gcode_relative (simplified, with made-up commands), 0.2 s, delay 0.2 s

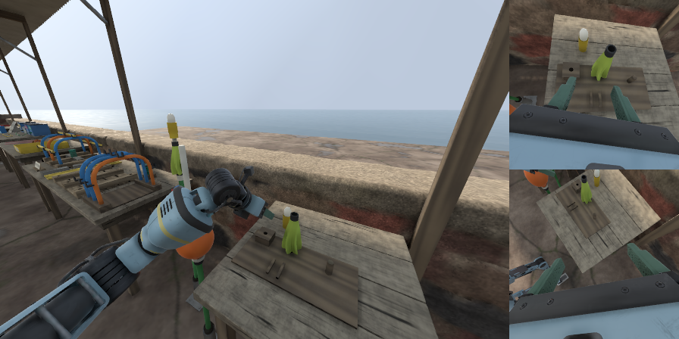R 523 -290 492, 36 45 -81, 86 -50 11, 110. L 659 211 260, 69 -23 -69, -31 -95 1, 62. Base. Head 24 20. Camera 209 38 583, 86 38 -34, 41 -91 0

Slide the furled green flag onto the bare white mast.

T2 G91 G1 X32.9 Y-25.0 Z-13.2 A-0.2 B-0.9 C-3.8 S61.9
